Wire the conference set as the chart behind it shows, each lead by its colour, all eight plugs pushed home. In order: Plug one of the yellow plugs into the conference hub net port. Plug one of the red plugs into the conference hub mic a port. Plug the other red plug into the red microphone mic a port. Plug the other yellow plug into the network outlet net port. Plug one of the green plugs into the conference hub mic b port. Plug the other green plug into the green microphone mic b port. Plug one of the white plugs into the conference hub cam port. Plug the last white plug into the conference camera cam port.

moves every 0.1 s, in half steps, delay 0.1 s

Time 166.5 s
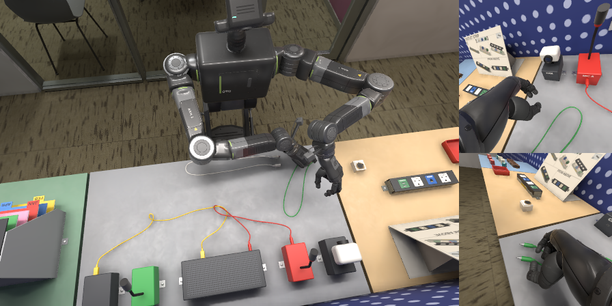C563 R591751372523592533581500442010t518529606i518565608m506543574r490540566l479539560e481703353 L590718327482596480425500566023t517453622i521415626m503415625r491467567l481466560e638678405

R518536529e520550524
R507534513
R498528502
R498516500
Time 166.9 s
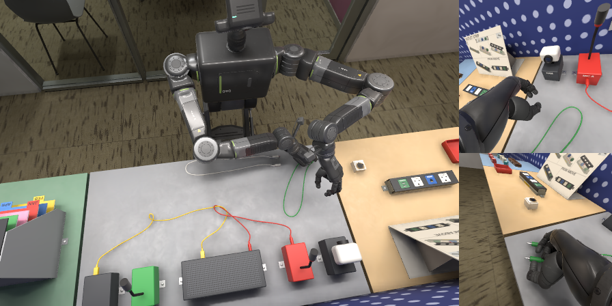C563 R594756377524591533581500442010t518529606i518565608m506543574r490540566l479539560e484711357 L590718327482596480425500566023t517453622i521415626m503415625r491467567l481466560e638678405

R498510500
hold
Rt499500501
hold
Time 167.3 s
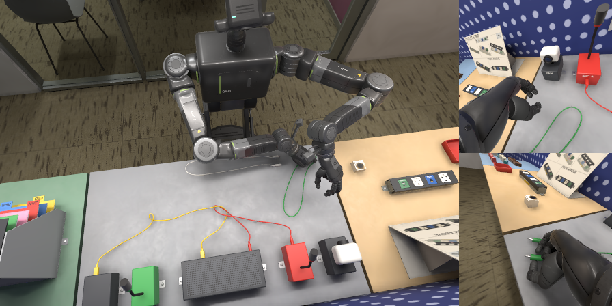C563 R594759376524591533581499442010t518530606i518564607m506543574r490540566l479539560e484712358 L589718327482596480425500566023t517453622i521415626m503415625r491467567l481466560e638678405

hold
Rt499504501i500496501
hold
Ri500495500
Rt499503500i500495500
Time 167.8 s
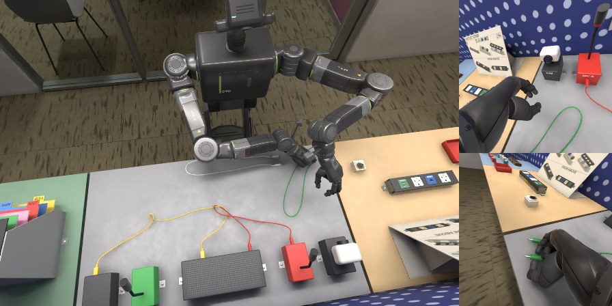C563 R594759376524591533581499442006t518532606i518562608m506543574r490540566l479539560e484712358 L589718327482596480425500566023t517453622i521415626m503415625r491467567l481466560e638678405

Ri500495500
Ri500495500
Rt499500499i500498499
Rt500504497i501495497m500500498r500500497l500500498
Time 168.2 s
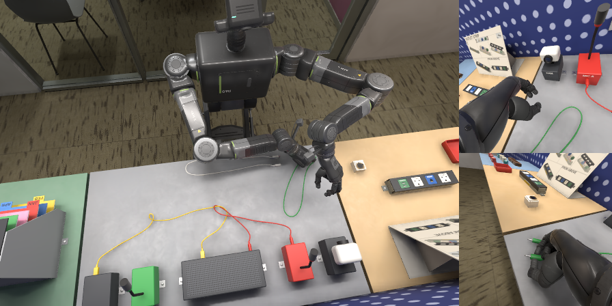C563 R594759376524591533581499442002t518534606i518558608m506543574r490540566l479539560e484712358 L590718327482596480425500566023t517453622i521415626m503415625r491467567l481466560e638678405

Rt501508495i502492495m500500497
Rt501509496m500500497r500500497l501500497
Rt500509496i501491496m500500497r500500497
Ri501491497m500500497r500500497l501500497
